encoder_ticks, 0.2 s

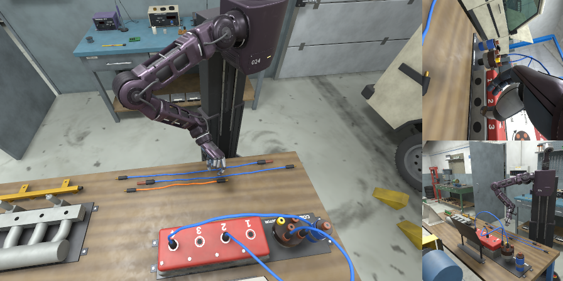R joints 23 80 -104 128 -55 -64 87, 269 -295 153, 42 -38 -83, 84 50 20, 29, tips 12 19 105, 20 60 105, 5 60 105, -8 34 56, -18 33 50. Torso joints 897. Base. Camera 587 -508 803, -54 34 -77, 53 85 -1
2310,2963,867,3505,1419,1317,3036,29,12,19,105,20,60,105,5,60,105,-8,34,56,-18,33,50,897,0,0,2048

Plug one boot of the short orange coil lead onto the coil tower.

2311,2964,867,3502,1419,1320,3039,29,12,18,105,20,60,105,5,60,105,-8,33,55,-18,33,50,897,-1,3,2048
